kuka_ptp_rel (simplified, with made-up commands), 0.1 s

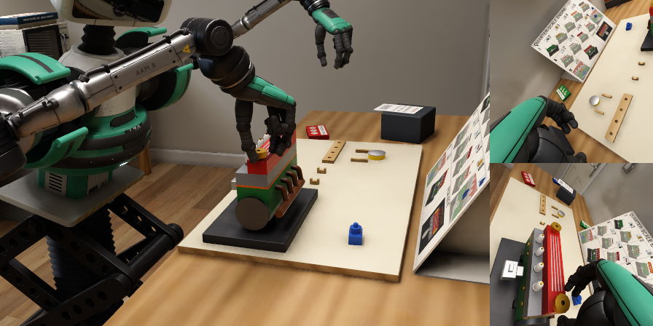R joints 114 63 -78 118 103 -68 -3, 477 -120 979, 3 -1 -100, 50 87 0, 35, tips 14 22 125, 24 72 125, 6 72 126, -10 40 66, -22 39 59. L joints 141 94 -96 96 107 -87 -25, 458 471 1022, 0 0 -100, -86 51 0, 35, tips 16 -22 124, 23 -72 125, 6 -72 125, -9 -40 66, -21 -39 60. Torso joints 144. Base. Camera 759 -907 1256, -35 87 -34, 93 36 -6

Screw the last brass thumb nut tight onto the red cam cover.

R: PTP_REL {A1 -0.01, A2 0.20, A3 0.08, A4 0.32, A5 0.03, A6 -0.01, A7 0.14}
R: GRIP(34.9)
L: GRIP(35.1)
